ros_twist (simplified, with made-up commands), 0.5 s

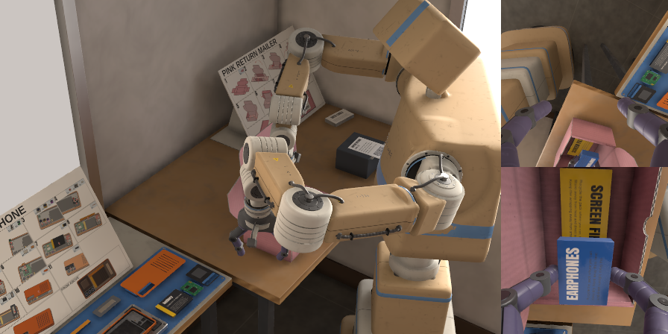R 355 -105 906, 0 0 -100, -90 44 0, 49, tips 0 -33 146, 0 32 146. L 374 206 1020, -1 -17 -98, 100 -4 0, 72, tips 0 44 146, 0 -44 146. Base. Camera 227 1471 2135, 11 -82 -57, -99 -13 0

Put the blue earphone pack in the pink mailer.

right_twist: {linear: {x: -0.002, y: -0.001, z: -0.119}, angular: {x: 0.00, y: 0.00, z: 0.00}}
right_gripper: {position: 0.034}
right_thumb: {thumb_x: 0.000, thumb_y: 0.000, thumb_z: 0.000}
right_index: {index_x: 0.000, index_y: 0.000, index_z: 0.000}
left_twist: {linear: {x: 0.000, y: 0.000, z: 0.000}, angular: {x: 0.00, y: 0.00, z: 0.00}}
left_gripper: {position: 0.071}
left_thumb: {thumb_x: 0.000, thumb_y: 0.000, thumb_z: 0.000}
left_index: {index_x: 0.000, index_y: 0.000, index_z: 0.000}
cmd_vel: {linear: {x: 0.000, y: 0.000}, angular: {z: 0.000}}
